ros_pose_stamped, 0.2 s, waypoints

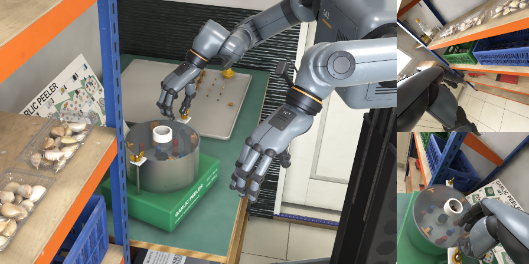R 507 -73 223, 0 0 -100, 94 35 0, 21, tips 13 35 121, 26 72 125, 6 72 125, -13 40 67. L 427 430 384, -1 -1 -100, -87 -50 1, 96, tips 17 13 122, 29 -106 123, 6 -107 125, -18 -107 121. Base. Camera 689 1154 958, -16 -83 -54, -98 17 3
right_pose: {position: {x: 0.5073, y: -0.0726, z: 0.2234}, orientation: {x: 0.569, y: 0.822, z: 0.002, w: 0.001}}
right_gripper: {position: 0.0213}
right_thumb: {thumb_x: 0.0125, thumb_y: 0.0345, thumb_z: 0.1206}
right_index: {index_x: 0.0258, index_y: 0.0725, index_z: 0.1250}
right_middle: {middle_x: 0.0056, middle_y: 0.0722, middle_z: 0.1249}
right_ring: {ring_x: -0.0131, ring_y: 0.0403, ring_z: 0.0668}
left_pose: {position: {x: 0.4274, y: 0.4302, z: 0.3843}, orientation: {x: 0.866, y: -0.501, z: -0.001, w: 0.004}}
left_gripper: {position: 0.0960}
left_thumb: {thumb_x: 0.0169, thumb_y: 0.0126, thumb_z: 0.1220}
left_index: {index_x: 0.0291, index_y: -0.1060, index_z: 0.1235}
left_middle: {middle_x: 0.0056, middle_y: -0.1069, middle_z: 0.1246}
left_ring: {ring_x: -0.0180, ring_y: -0.1070, ring_z: 0.1210}
base: {forward: 0.0000, left: 0.0000, turn_left: 0.000}

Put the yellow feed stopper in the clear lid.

right_pose: {position: {x: 0.5070, y: -0.0724, z: 0.2235}, orientation: {x: 0.569, y: 0.823, z: 0.001, w: 0.001}}
right_gripper: {position: 0.0338}
right_thumb: {thumb_x: 0.0165, thumb_y: 0.0216, thumb_z: 0.1236}
right_index: {index_x: 0.0253, index_y: 0.0723, index_z: 0.1252}
right_middle: {middle_x: 0.0056, middle_y: 0.0727, middle_z: 0.1249}
right_ring: {ring_x: -0.0131, ring_y: 0.0402, ring_z: 0.0669}
left_pose: {position: {x: 0.4271, y: 0.4308, z: 0.3841}, orientation: {x: 0.866, y: -0.501, z: -0.001, w: 0.004}}
base: {forward: -0.0001, left: 0.0000, turn_left: 0.000}
